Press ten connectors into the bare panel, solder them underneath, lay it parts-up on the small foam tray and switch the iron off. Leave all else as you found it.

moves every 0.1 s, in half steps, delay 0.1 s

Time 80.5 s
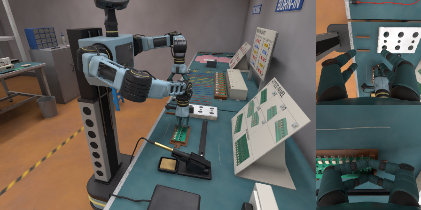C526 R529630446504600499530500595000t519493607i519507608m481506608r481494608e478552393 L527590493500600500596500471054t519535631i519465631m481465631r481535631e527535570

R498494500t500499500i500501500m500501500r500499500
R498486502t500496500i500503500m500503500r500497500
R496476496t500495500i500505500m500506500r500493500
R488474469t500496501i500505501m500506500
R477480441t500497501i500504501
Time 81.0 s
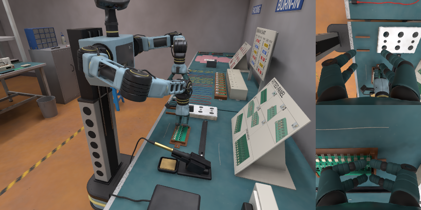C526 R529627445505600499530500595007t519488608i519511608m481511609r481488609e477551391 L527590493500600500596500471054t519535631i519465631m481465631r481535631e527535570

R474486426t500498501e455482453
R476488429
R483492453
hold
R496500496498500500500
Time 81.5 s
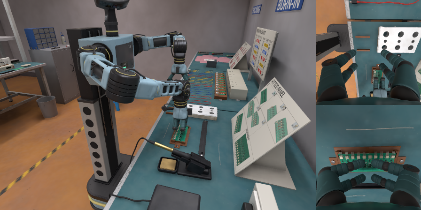C526 R524625432505600499530499595010t519486609i519513609m481514609r481486609e468548382 L527590493500600500596500471054t519535631i519465631m481465631r481535631e527534570

hold
hold
R494470496500500502500
R492440492
R489408487502500504500
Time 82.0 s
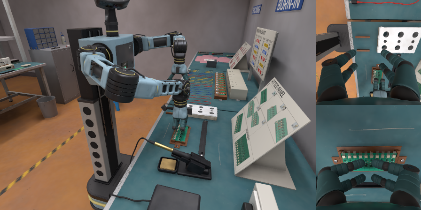C526 R524620432505600498530500596011t519486609i519513609m481514609r481486609e467546382 L527590493500600500596500471054t519535631i519465631m481465631r481535631e527534570

R485392485
R481382477500500506500
R476382467e467448480
R467392450500502504500
R458406432500504502500
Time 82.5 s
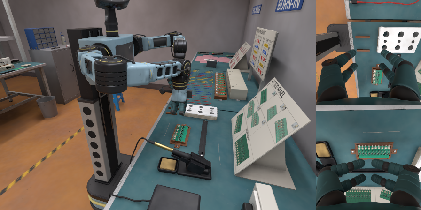C526 R520596425503600499530500595011t519486609i519513609m481514609r481486609e460536376 L527590493500600500596500471054t519535631i519465631m481465631r481535631e527535570

R447428415498506498500
R441448401498508496500
R438462394496508496500
R438470392496508496500
R438474390496510494500
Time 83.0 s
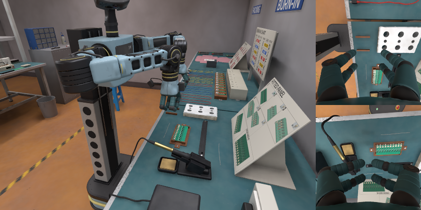C526 R508584404506600498535500594011t519486609i519513609m481514609r481486609e437535369 L527590493500600500596500471054t519535631i519465631m481465631r481535631e527535570

R438474390496510494500
R436474392494508494500
R438476396494508494500
R447480411496508496500
R458484430496506496500
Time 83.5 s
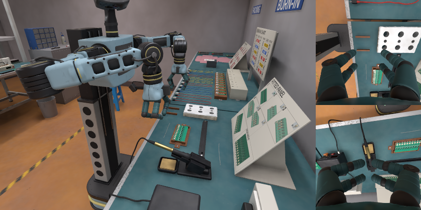C526 R495579380512599495541500591011t519486609i519513609m481514609r481486609e414539369 L527590493500600500596500471054t519535631i519465631m481465631r481535631e527535570

R474490458
hold
hold
hold
hold
hold
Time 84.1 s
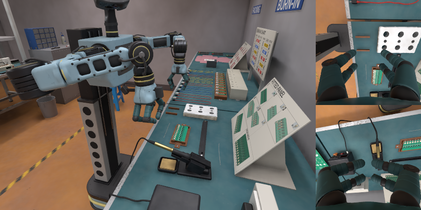C526 R492578375513599494542500591011t519486609i519513609m481514609r481486609e410539370 L527590493500600500596500471054t519535631i519465631m481465631r481535631e527535570

hold
R500498504
hold
R500498504
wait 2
Rt500502503i500500503m500500503r500500503
Rt500513511i500499514m500499514r500501514
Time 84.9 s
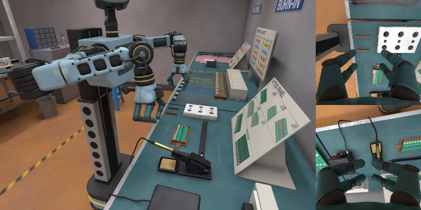C526 R492578375513599494542500591010t519487609i519514609m481514609r481486609e410539370 L527590493500600500596500471054t519535631i519465631m481465631r481535631e527535570

Rt500527514i500497525m500497526r500503525
Rt500538508i500497525m500496526r500504525
Rt500539497i500497517r500503517
Ri500494507m500497507
Rt500521487i500489501m500500503r500502502
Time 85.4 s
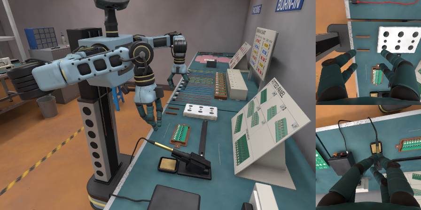C526 R492578375513599494542500591000t519519629i519528640m481511639r481488639e410539370 L527590493500600500596500471054t519535631i519465631m481465631r481535631e527535570

Rt499509493i500491500m500501501r500502500
Rt496505495i500481495m500495495r500507494
Rt489492500i500479483m500499483r500501485
Rt486484502i500483471m500501473r500498472
Rt487483502i500489468m500502472r500494472
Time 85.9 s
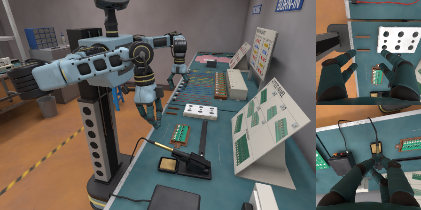C526 R492578375513599494542500591000t509512630i519520631m481508628r481493626e410539370 L527590493500600500596500471054t519535631i519465631m481465631r481535631e527535570

Rt494488501i500496479m500504481
Rt496494500i500500488r500496490
Rt498499500i500501495m500504497r500498496
Ri500500497m500502497
R494500496496500496500t499501500i500499498m500501497
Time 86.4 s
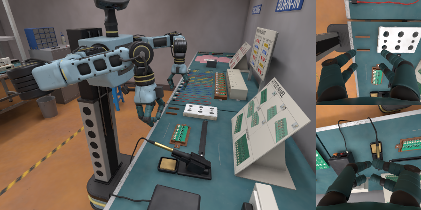C526 R492578375513599494542500591000t502500631i519514607m481513609r481488606e410539370 L527590493500600500596500471054t519535631i519465631m481465631r481535631e527535570

R485506481493498490500t499500500m500500497
R472512464487494481500i500499499
R461516450481490475500t499499501
R453518439478490469500t499500501i500499499e399530546 Le502500500
R452520435476490467500
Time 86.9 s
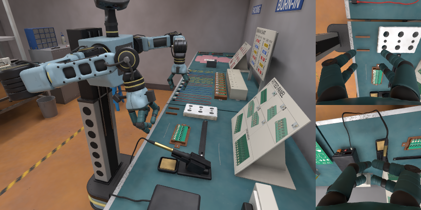C526 R486581366527595485538504592000t501500632i519513606m481513606r481488606e396542375 L527590493500600500596500471054t519535631i519465631m481465631r481535631e527535570

R452522435476490467500
R452524433474488466500
R452524433474488466500
R452522433474490466500e430532578
R454528433476490467500e444536573
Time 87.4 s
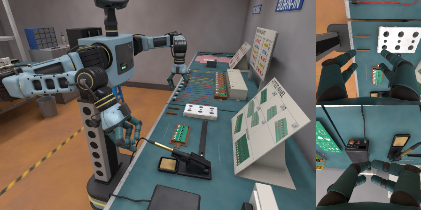C526 R477586350552580472532512594000t501500633i519513606m481513606r481488606e376549391 L527590493500600500596500471054t519535631i519465631m481465631r481535631e527535570

R458538434476490467500e456536566
R467554442477492473500e473534549
R484574457483496481500e491522522
R499580474491498489500e504500494
R507576486e511490481
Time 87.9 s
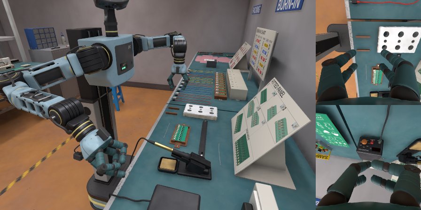C526 R472599338568565465530520593000t501500633i519513606m481513606r481488606e371555400 L527590493500600500596500471054t519535631i519465631m481465631r481535631e527535570

R508554496
R504530500
hold
hold
hold
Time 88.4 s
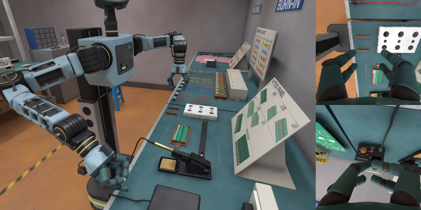C526 R473606337568564464530520593000t501500633i519513606m481513606r481488606e372554397 L527590493500600500596500471054t519535631i519465631m481465631r481535631e527535570

R510516501500502500500
R524536497500504500500
R536554496500506500500
R540562494500506500500e540540470
R540558494500506500500e537544476
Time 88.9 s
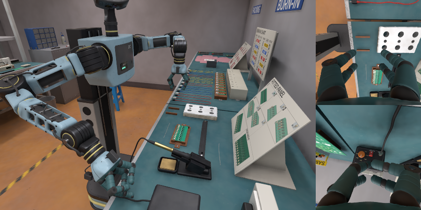C526 R478615336567564463532520592000t501500633i519513606m481513606r481488606e377558393 L527590493500600500596500471054t519535631i519465631m481465631r481535631e527535570

R536548496
R530530496500504500500
R528514494
R525502491
R522498493
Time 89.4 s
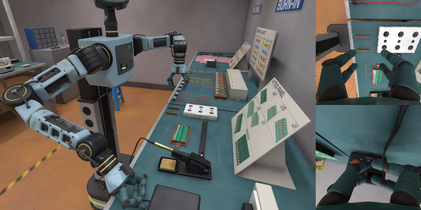C526 R486622334566564461535520592000t501500633i519513606m481513606r481488606e384563388 L527590493500600500596500471054t519535631i519465631m481465631r481535631e527535570

R514498497
Rt500499500
R494496506
R479492509e481500517
R463480514e466494528
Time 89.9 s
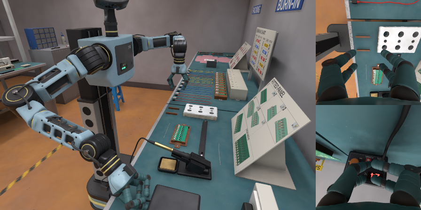C526 R486621334566564461535520592000t501500633i519513606m481513606r481488606e384563388 L527590493500600500596500471054t519535631i519465631m481465631r481535631e527535570

R451466519t500501500
R449446521
R451434521
R459434518
R467442514e471456520
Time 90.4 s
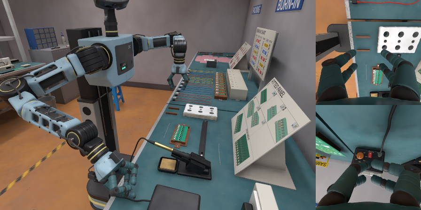C526 R476610338566564461535520592000t501501633i519513606m481513606r481488606e374557396 L527590493500600500596500471054t519535631i519465631m481465631r481535631e527535570

R481462509e483466509
hold
R498494502
hold
hold
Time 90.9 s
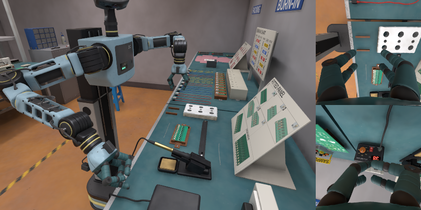C526 R474606339566564461535520592000t501501633i519513606m481513606r481488606e372553397 L527590493500600500596500471054t519535631i519465631m481465631r481535631e527535570

L497506480
L495514454498500498500
L494522424498500496500
L493528405
L492530393496500496500
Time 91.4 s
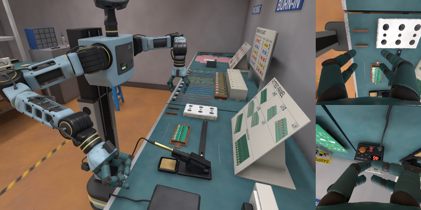C526 R473606339566564461535520592000t501501633i519513606m481513606r481488606e372553397 L526593481501600500596499471054t519535631i519465631m481465631r481535631e530536558

L490532389496502494500e502506390
L490532389
L490532389496500494500
L490530389494500494500
L492532389494500494500
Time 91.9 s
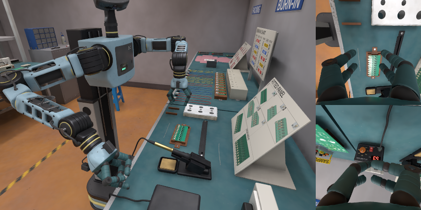C526 R473606339566564461535520592000t501501633i519513606m481513606r481488606e372554397 L525601456505600499595495470054t519535631i519465631m481465631r481535631e528539533

L492536391494500494500
L492540395496500494500
L493556413
L493572438496500494500
L496576466
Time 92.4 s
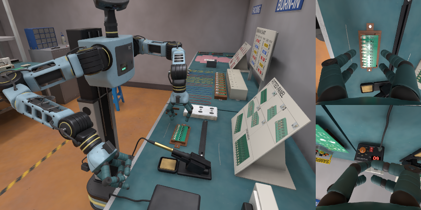C526 R473606339566564461535520592000t501501633i519513606m481513606r481488606e372554397 L523612435507600499595493470054t519535631i519465631m481465631r481535631e519546512

L499566486
L500540498
L500518502
hold
hold
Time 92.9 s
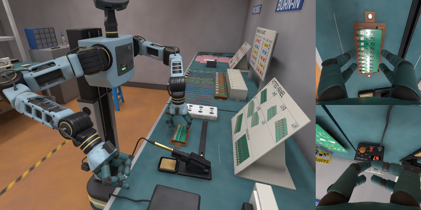C526 R473606339566564461535520592000t501501633i519513606m481513606r481488606e372554397 L523621433509600497595491471054t519535631i519465631m481465631r481535631e516550509

hold
L498510504
L496518504
L496522504500500502500
L498518502
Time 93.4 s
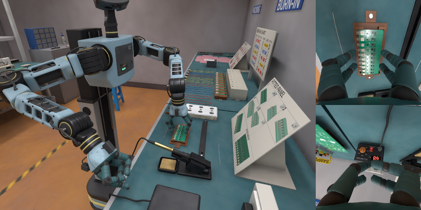C526 R473606339566564461535520592000t501501633i519513606m481513606r481488606e372554397 L523623433509600497595491470054t519535631i519465631m481465631r481535631e516551509

L500514502
L500510504
L500506504
L500504504
L498504502
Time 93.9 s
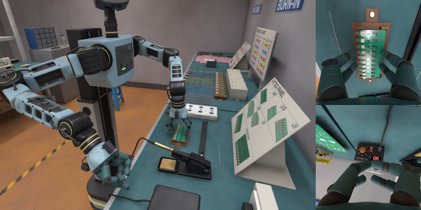C526 R473606339566564461535520592000t501501633i519513606m481513606r481488606e372554397 L523626433508600497595491471054t519535631i519465631m481465631r481535631e516553509

hold
L498502502
L500500502i500501500m500501500
L502498502t500497500i500504500m500504500r500496500
L504498500500500504500
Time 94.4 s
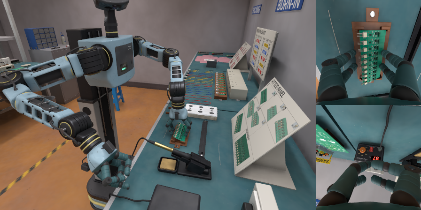C526 R473606339566564461535520592000t501501633i519513606m481513606r481488606e372554397 L523626433508600497595491470053t519535631i519466631m481466631r481535631e516553509

L506496500502500508500r500496500
L506496500503500510500t500497500i500503500m500503500r500496500
L506494500503500512500i500503500m500503500r500496500
L506494498503500514500t500497500i500503500m500503500
L508496500503500514500t500497500i500504500m500504500r500497500
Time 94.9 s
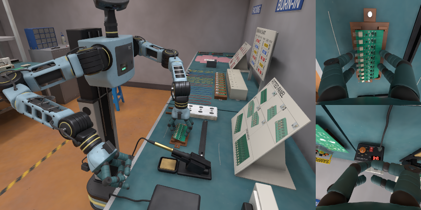C526 R473606339566564461535520592000t501501633i519513606m481513606r481488606e372554397 L525626432500600499596500470044t519531631i519470631m481470631r481529631e514554507

L506496500503500510500t500497499r500497499
L506494500502500508500t500497499i500504499m500504499r500497499
L504492500t500495500i500505500m500505500r500495500
L504490502
L502488502500500498500t500491501i500504501m500504501r500491501
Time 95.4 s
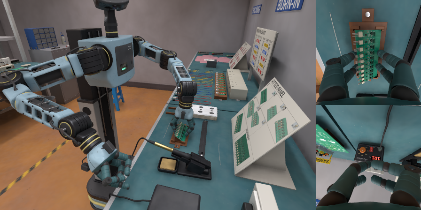C526 R473606339566564461535520592000t501501633i519513606m481513606r481488606e372554397 L526625432494600501595506470033t519525631i519476631m481476631r481524631e512554505

L502488502498500494500t500496500i500505500m500504500r500496500
L500490502498500494500t500495500i500505500m500505500r500495500
L500492502i500503499m500503499
Lt500497499i500503499m500503499r500497499
Li500503499m500503499
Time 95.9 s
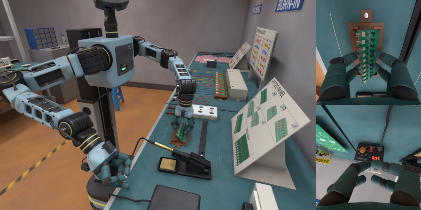C526 R473606339566564461535520592000t501501633i519513606m481513606r481488606e372554397 L527623432497600500595503470021t519518631i519481631m481481631r481518631e513553505

Li500503499m500503499r500497499
Li500501500m500501500r500499500
Li500501500m500501500r500499500
L500498502498500496500t500498501i500502501m500502501r500499501
L498494504497500486500t500499500i500502500m500502500r500498500
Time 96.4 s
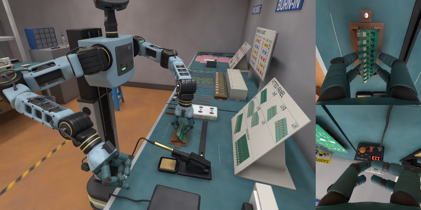C526 R473606339566564461535520592000t501501633i519513606m481513606r481488606e372554397 L527623432497600500595503470017t519517630i519484630m481484630r481516630e513553506

L496490504493500476500t500497501i500503501m500502501r500497501
L494488506491500473500t500501500i500499500m500499500r500501500
L494490504491500475500t500497499i500505499m500505499r500496499
L494492504493500480500t500495500i500504500m500504500r500496500
L496494504493500484500t500496500
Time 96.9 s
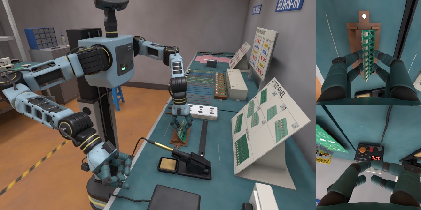C526 R473606339566564461535520592000t501501633i519513606m481513606r481488606e372554397 L526621432515599495594484471009t519513630i519488630m481487630r481512630e517549510

L498496502497500490500t500497501i500503501m500503501r500497501
L498496502498500494500t500496500i500504500m500504500r500496500
Lt500496500i500505500m500504500r500496500
Lt500495500i500505500m500505500r500495500
Lt500498499i500504498m500504498r500496498
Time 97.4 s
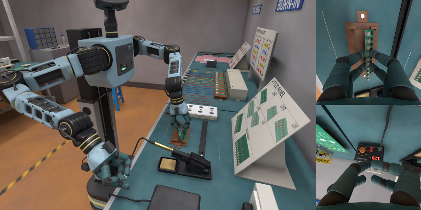C526 R473606339566564461535520592000t501501633i519513606m481513606r481488606e372554397 L526620432520598493593478471002t519509631i519491632m481491631r481509632e517548510

Lt500496498i500507497m500506497r500494497
Li500507496
Li500506497
Lt500497498
hold
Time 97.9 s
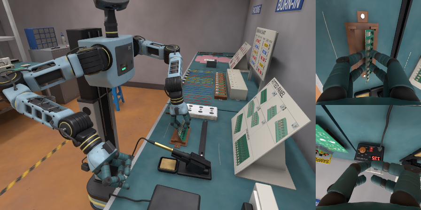C526 R473606339566564461535520592000t501501633i519513606m481513606r481488606e372554397 L526620432520598493593479471000t519508631i519492631m481491631r481508631e517548510

Lt500495497i500509496m500508496r500491496
L500494502i500508496
L500488502t500495498
L500480504m500507497r500493497
L498474504
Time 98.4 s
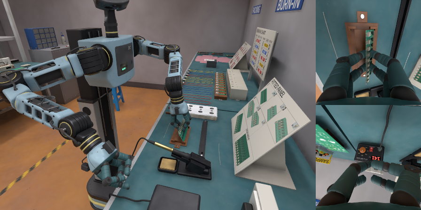C526 R473606339566564461535520592000t501501633i519513606m481513606r481488606e372554397 L526619432520598493593479471000t519507630i519493630m481493630r481507630e518547511

L498468502
L500464502
L500462502
L500466504
hold
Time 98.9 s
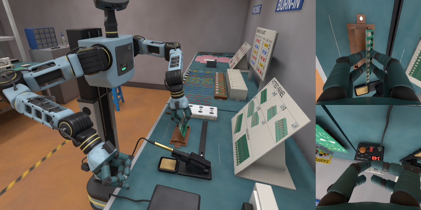C526 R473606339566564461535520592000t501501633i519513606m481513606r481488606e372554397 L526611432520598493593478471000t519507630i519493630m481493630r481507630e518544511

hold
L498498502
hold
L498498502
L498496506500506500500
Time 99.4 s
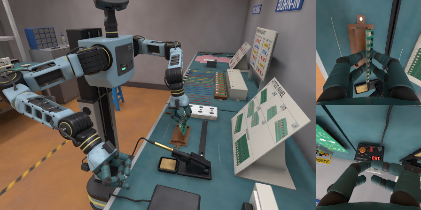C526 R473606339566564461535520592000t501501633i519513606m481513606r481488606e372554397 L526610432520598493593479471000t519507630i519493630m481493630r481507630e519543511

L499496512502516500500
L499494522504526502500
L498492528506536502500
L498492532506542504500
L498492534506544504500
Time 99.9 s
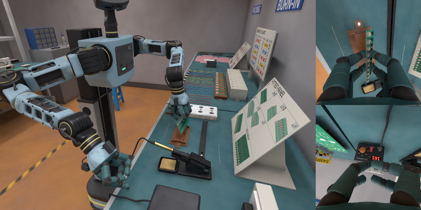C526 R473606339566564461535520592000t501501633i519513606m481513606r481488606e372554397 L526609436518598492586481452000t519507630i519493630m481493630r481507630e521542516

L498492534506546504500
L498490534506546502500
L496490532506546502500
L496492534508546502500
L498492534508546504500
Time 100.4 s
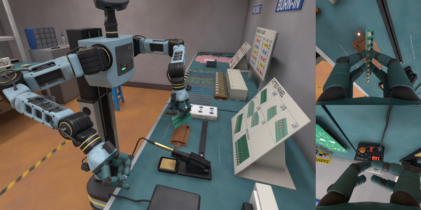C526 R473606339566564461535520592000t501501633i519513606m481513606r481488606e372554397 L526608443512599491564485424000t519507630i519493630m481493630r481507630e525541523

L498492534508546504500
L498490532506546504500
L498490532506546502500
L498492534506544502500
L498492534508544502500
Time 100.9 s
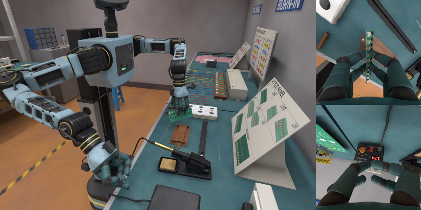C526 R474606339566564461535520592000t501501633i519513606m481513606r481488606e372554397 L525606450507599493533491406000t519507630i519493630m481493630r481507630e527540530

L498492534508546504500
L498492532506546504500
L498492532506546504500
L496492532506546502500
L496492534508546502500
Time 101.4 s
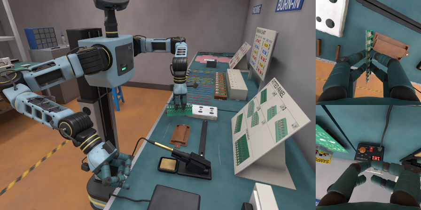C526 R474606339566564461535520592000t501501633i519513606m481513606r481488606e372554397 L525604457503600496498496400000t519507630i519493630m481493630r481507630e529539535

L496494534508544500500
L498496534508544498500i500506497r500492496
L498498532508544496500
L496502532508546494500
L496504532508544492500
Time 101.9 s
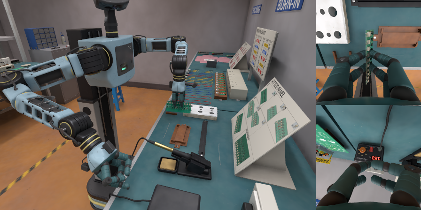C526 R473606339566564461535520592000t501501633i519513606m481513606r481488606e372554397 L525604464504600501464502407000t519507630i519493630m481493630r481507630e529538539

L496508534507544488500
L496510534507544486500
L496510532507544486500
L496510532509544486500e501484514
L496510532509544486500
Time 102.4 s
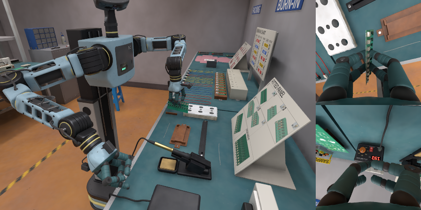C526 R473606339566564461535520592000t501501633i519513606m481513606r481488606e372553397 L524606471514599503435512425000t519507630i519493630m481493630r481507630e530536543

L494510532509542486500
L494510532507542486500
L494510534507544486500
L496510534507544486500
L496510534509544488500
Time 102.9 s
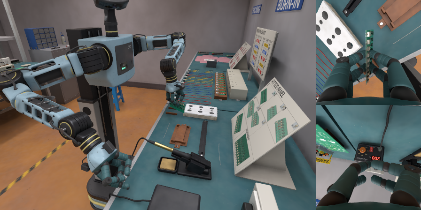C526 R473606339566564461535520592000t501501633i519513606m481513606r481488606e372553397 L524609478526596502416524452000t519507630i519493630m481493630r481507630e530533547

L496510532509542488500
L496510532509542486500
L496510532507542486500
L496510534507544486500
L494510534507544486500
